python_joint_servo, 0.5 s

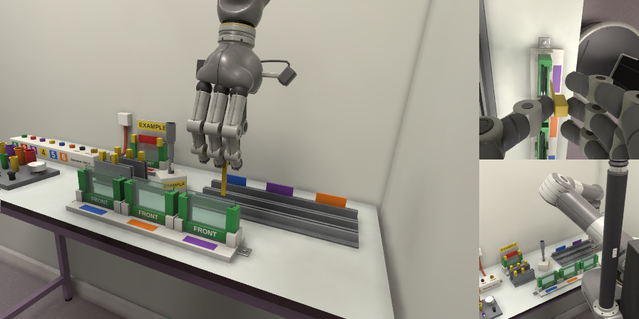R joints -59 52 -80 121 30 80 92, 474 -24 194, -12 -3 -99, -95 -29 12, 10, tips 0 -17 175, 30 15 177, 0 16 178, -30 13 177. Torso joints 820. Camera 120 -325 328, 76 58 -30, 62 -78 7
arm.servo_j([-1.037, 0.901, -1.399, 2.109, 0.515, 1.394, 1.610])
arm.gripper.move(0.010)
arm.move_thumb(0.000, -0.017, 0.175)
arm.move_index(0.030, 0.015, 0.177)
arm.move_middle(0.000, 0.016, 0.178)
arm.move_ring(-0.030, 0.013, 0.177)
torso.move(0.820)

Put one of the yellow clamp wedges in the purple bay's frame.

arm.servo_j([-1.022, 0.924, -1.378, 2.110, 0.536, 1.383, 1.616])
arm.gripper.move(0.000)
arm.move_thumb(0.000, -0.014, 0.174)
arm.move_index(0.030, 0.016, 0.177)
arm.move_middle(0.000, 0.012, 0.177)
